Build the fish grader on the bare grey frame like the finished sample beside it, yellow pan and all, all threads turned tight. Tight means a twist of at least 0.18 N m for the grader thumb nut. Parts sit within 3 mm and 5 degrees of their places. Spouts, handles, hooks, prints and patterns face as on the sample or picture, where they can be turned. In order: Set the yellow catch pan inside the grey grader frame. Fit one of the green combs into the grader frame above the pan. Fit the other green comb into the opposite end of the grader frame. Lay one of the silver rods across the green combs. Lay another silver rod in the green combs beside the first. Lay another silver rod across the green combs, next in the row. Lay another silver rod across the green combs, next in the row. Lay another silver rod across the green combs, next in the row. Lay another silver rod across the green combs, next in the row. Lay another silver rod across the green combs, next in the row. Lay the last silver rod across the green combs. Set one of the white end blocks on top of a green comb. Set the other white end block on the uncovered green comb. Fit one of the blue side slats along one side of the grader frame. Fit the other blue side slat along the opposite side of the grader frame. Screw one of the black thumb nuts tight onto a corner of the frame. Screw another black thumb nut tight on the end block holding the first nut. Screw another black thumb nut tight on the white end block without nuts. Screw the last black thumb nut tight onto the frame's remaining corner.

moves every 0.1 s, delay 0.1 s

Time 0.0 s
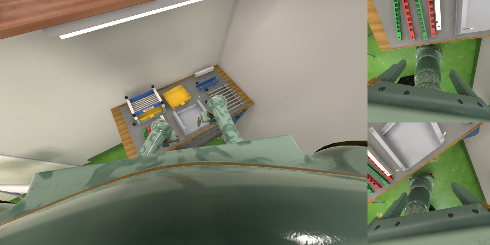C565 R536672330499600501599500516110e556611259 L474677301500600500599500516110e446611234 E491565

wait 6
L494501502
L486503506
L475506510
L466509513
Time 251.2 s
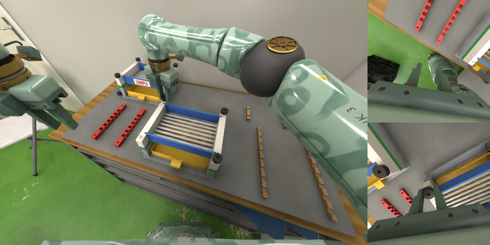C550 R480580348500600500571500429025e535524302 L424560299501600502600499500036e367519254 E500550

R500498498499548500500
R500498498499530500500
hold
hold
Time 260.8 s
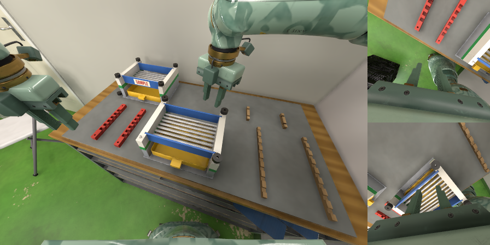C550 R526565325499600501574501433036e593509294 L424561299502600502600498500036e367520254 E500550

R548495475499481499500
R548495475500481499500
R546496476500482499500
R543496478499483499500
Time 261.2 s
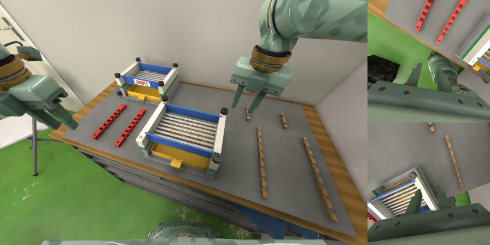C550 R547563315499600501590501456036e612513281 L424561299501600502600499500036e367520254 E500550

R535496482499486499500
R525497488499491499500
R514499493499495499500
R506500497
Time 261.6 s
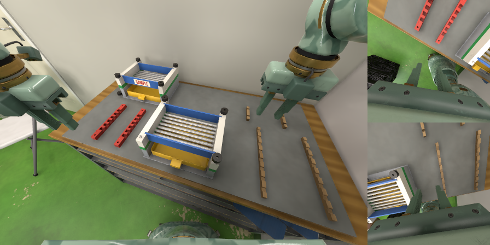C550 R558562309500600501595501470036e620516273 L424560299501600502600499500036e367520254 E500550

hold
hold
hold
B501503496
B504512483
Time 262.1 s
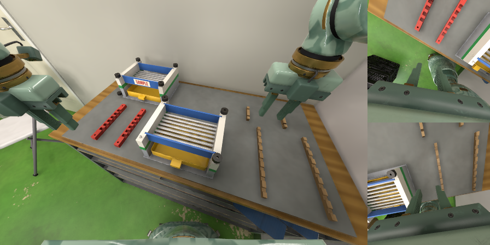C550 R558562309500600500595500470036e620516273 L424560299501600502600499500036e367520254 E500550

B508525465
B511535450
R497499500 B514542441
B516545437
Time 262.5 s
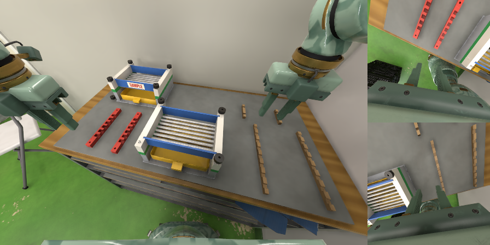C550 R559562309500600500595500470036e620516271 L424561299501600502600499500036e366519258 E500550

B515543439
B512536449
B509526463
B504513480
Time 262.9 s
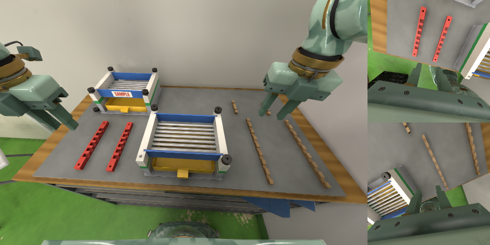C550 R558562309500600500595500470036e621516272 L424561299501600502600499500036e367519256 E500550

hold
hold
hold
hold
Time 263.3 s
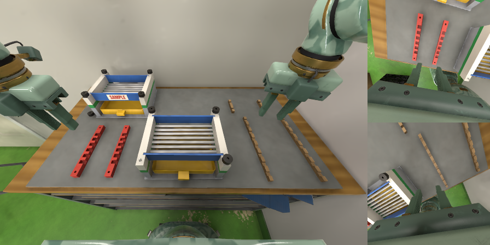C550 R558562309500600500595500470036e620516273 L424560299501600502600499500036e367519254 E500550

hold
hold
L500500500500499500500
L495501506500495499500
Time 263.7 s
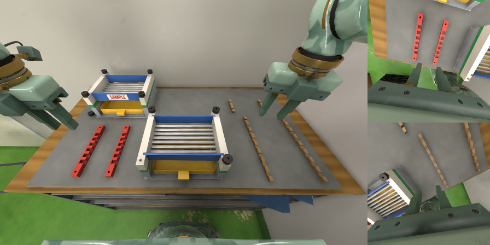C550 R558562309500600500595500470036e620516273 L424560299501600502600499500036e367520254 E500550

L490502514500489498500
L484505524500481496500
L478507532499474495503
L473508537498470494500
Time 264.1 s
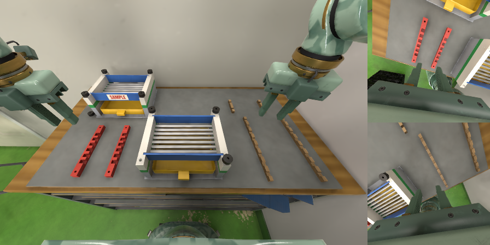C550 R558562309500600500595500470036e620516273 L418562307506600502597494522036e367522254 E500550

L472508541498468494500
L472508542497467494500
L471508541496466494500
L471509541495466494500
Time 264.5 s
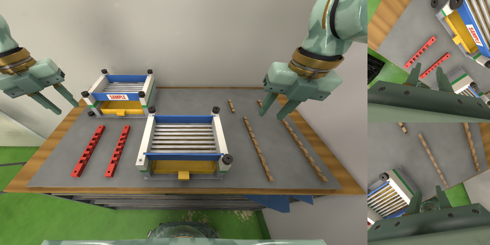C550 R558562309500600500595500470036e620516273 L406566324515599501575488565039e369522260 E500550

L471508542495467494503
L471508542494467494500
L472509541493468494500
L474512539494470495500
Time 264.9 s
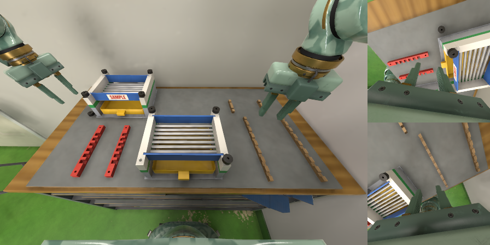C550 R558562309500600500595500470036e620516273 L393569342525597501534490594042e376522272 E500550

L477517535494473496500e527514537
L484529524496482497500e520526528
L492541513498490499500e510532516
L496544505499496500500e504530506
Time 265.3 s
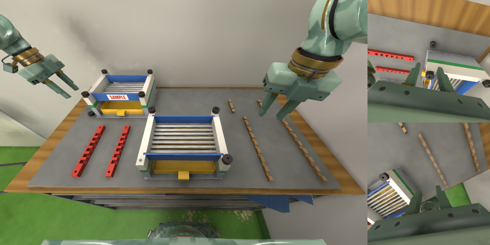C550 R558562309500600500595500470036e620516273 L385580355531595502501498600042e384532284 E500550

L499541501500499500500
L501531500
L501520500
L500509500
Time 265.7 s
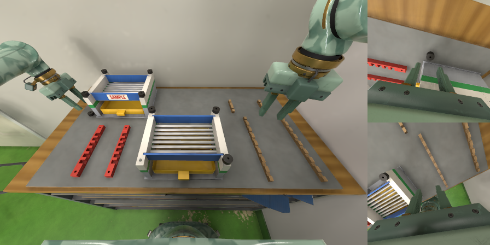C550 R558562309500600500595500470036e621516273 L384595356532595502499499600042e385540285 E500550

hold
hold
hold
hold
L500506500
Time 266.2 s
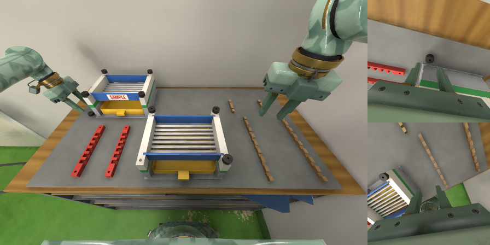C550 R558562309500600500595500470036e620516273 L384597356531595502499498600042e385540285 E500550

L500513500
L500519500
L500520500
L500517499
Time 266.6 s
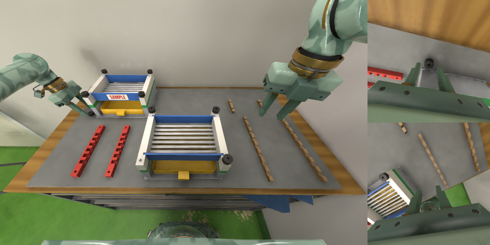C550 R558562309500600500595500470036e620516273 L384604356531595502499499600042e387544286 E500550

L500511500
L500505499
hold
hold
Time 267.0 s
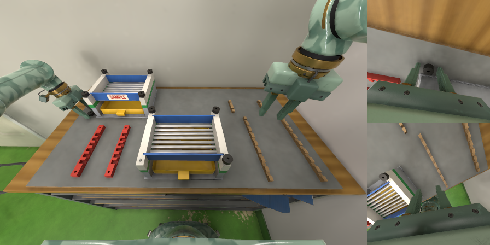C550 R558562309500600500595500470036e620516273 L384608356531595502499498600042e387545286 E500550

L500499500
L500499500501500500477
hold
L500499499500500500500
L500500500
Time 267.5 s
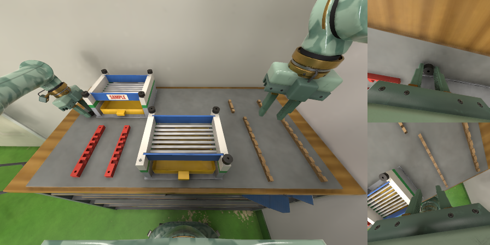C550 R558562309500600500595500470036e620516273 L384607356531595503498498600025e386545286 E500550

hold
L500499500500500500494
hold
hold
L500491499
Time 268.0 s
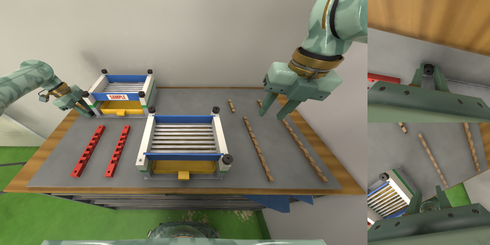C550 R558562309500600500595500470036e620516273 L384607356531595502499498600025e387545286 E500550

L500480499
L500467499
L501458499
L500454499
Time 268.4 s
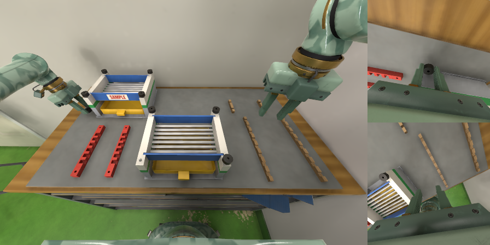C550 R558562309500600500595500470036e621516273 L384597356531595503499498600025e385539284 E500550

L500454499
L502454499500501500500
L505454496501504501500
L513457490502510503500
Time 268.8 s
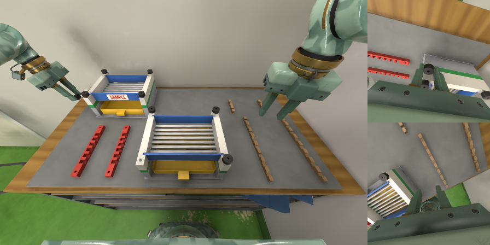C550 R558562309500600500595500470036e620516273 L385577356531595503500497600025e384531283 E500550

L520462483504517504500
L529473475505526505500
L537485469505532506500
L541496466505535507500
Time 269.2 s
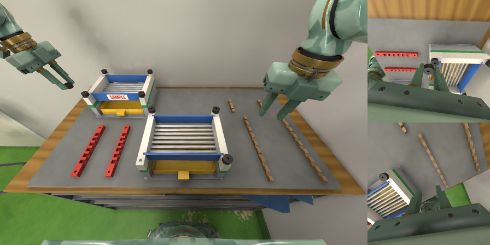C550 R558562309500600500595500470036e620516273 L395563347524597501530492595025e377526275 E500550

L542502464504537506500
L543504464502538506500
L543504464501538506500
L543504464500538505500
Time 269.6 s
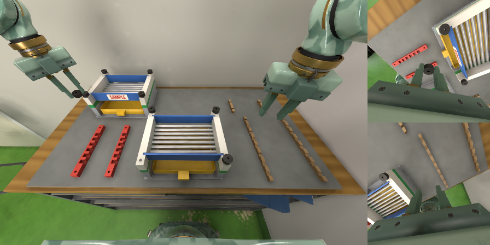C550 R558562309500600500595500470036e621516273 L413563332512599498576493565025e375526271 E500550

L544504463499538505500
L544505463498538505500
L543505464497538505500
L543504464495538505500
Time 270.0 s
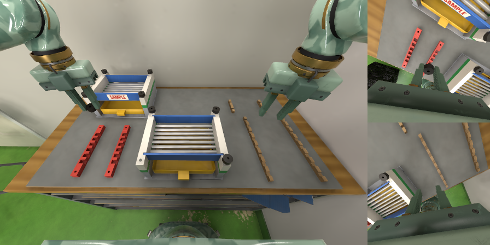C550 R558562309500600500595500470036e620516273 L432565317500600494599501514025e378525276 E500550

L543504463494538504500
L543504463493538503500
L543503463492538503500
L544503463491537504500
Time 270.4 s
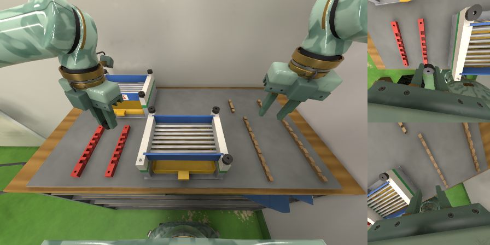C550 R558562309500600500595500470036e620516273 L450567302488599490590507458025e391521287 E500550

L542504464490536503500
L536506469490531502500e544494523
L529508475491525502500e537494517
L518512484494515501500e525504512
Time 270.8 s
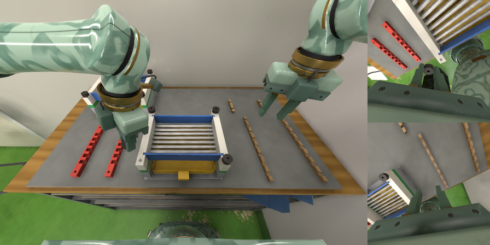C550 R558562309500600500595500470036e620516273 L466569288476596487559504420025e409518298 E500550

L508514492497506500500
L502510498499502499500
hold
hold
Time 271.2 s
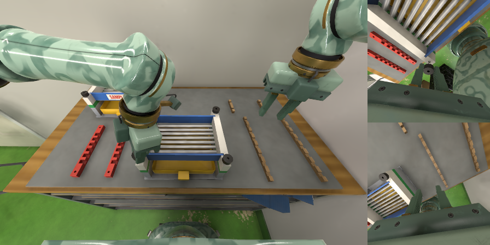C550 R558562309500600500595500470036e621516272 L470574285474595485551500414025e412521299 E500550

hold
hold
L500503499
L501506498
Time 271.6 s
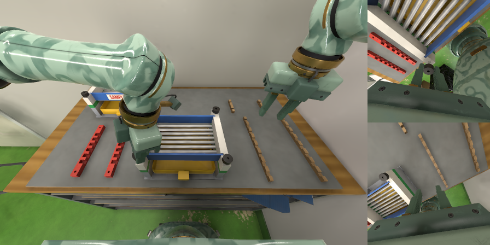C550 R558562309500600500595500470036e620516273 L470574285474596485551500414025e412522300 E500550

L500507498
L500507499
L500506499
L500507499
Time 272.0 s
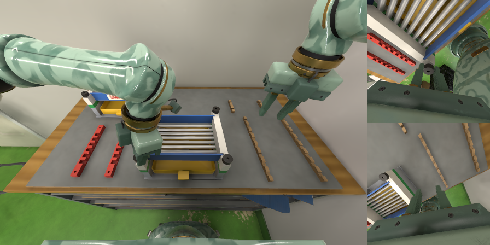C550 R558562309500600500595500470036e620516273 L470576285474595485551501414025e413523300 E500550

hold
hold
L500504499499500499500
L501500499
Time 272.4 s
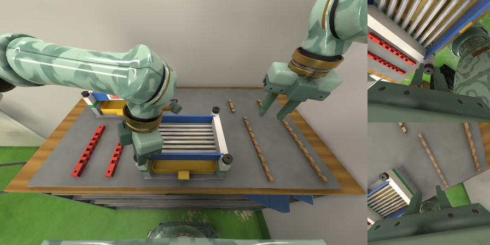C550 R558562309500600500595500470036e620516273 L470577285473595486551501414025e412524300 E500550

hold
L502497499
hold
L501498500
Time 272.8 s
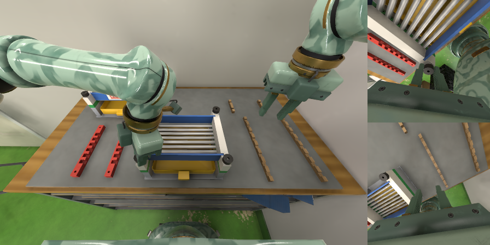C550 R558561309500600500595500470036e621516273 L470577285474595485551501414025e413523300 E500550

L500499500
hold
L499499499
hold
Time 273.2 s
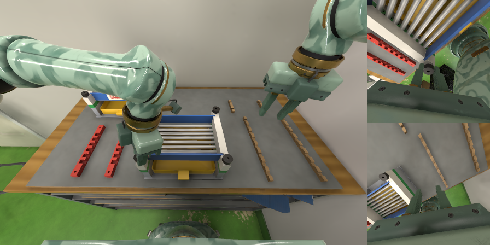C550 R558562309500600500595500470036e620516273 L470577285474595485551500414025e412523300 E500550

L500500498
hold
L501500498
hold
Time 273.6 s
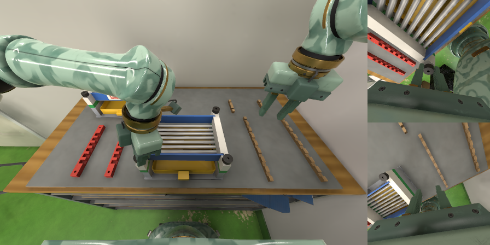C550 R558562309500600500595500470036e620516272 L470577285474595485551501414025e412523300 E500550

L502500499
hold
L501500499
L500501499
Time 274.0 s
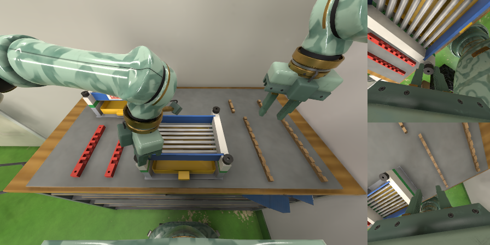C550 R558562309500600500595500470036e621516273 L470577285474595485551501414025e413523300 E500550

L500502499
L500503499
hold
L501501499
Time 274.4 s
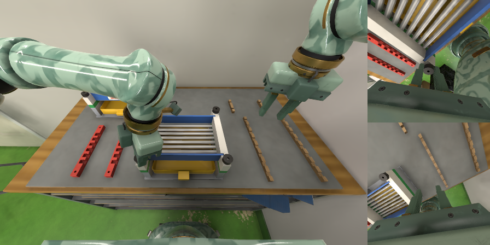C550 R558562309500600500595500470036e620516272 L470578285474595485551500414025e412524300 E500550

hold
hold
L501500499500500500511
hold
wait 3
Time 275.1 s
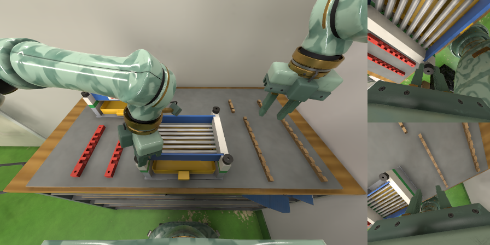C550 R558562309500600500595500470036e620516273 L470578285474595485551500414036e412524300 E500550

hold
L500500499501497499500
L500500499504492497500
L500500500507486494500e485505495
